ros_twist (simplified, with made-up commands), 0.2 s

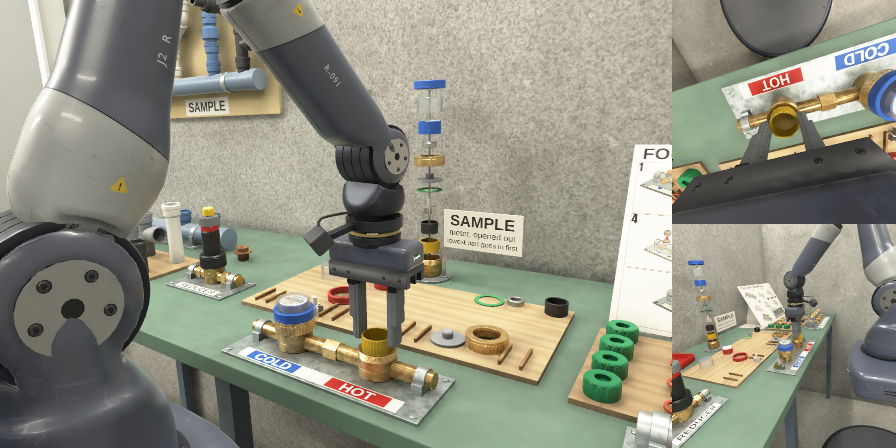R 395 -77 65, -1 0 -100, 1 100 0, 40. Base. Camera -89 -372 340, 79 57 -23, 58 -81 -4

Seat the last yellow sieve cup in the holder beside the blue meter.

twist: {linear: {x: 0.002, y: 0.001, z: 0.010}, angular: {x: 0.00, y: 0.00, z: 0.00}}
gripper: {position: 0.032}
cmd_vel: {linear: {x: 0.000, y: 0.000}, angular: {z: 0.00}}
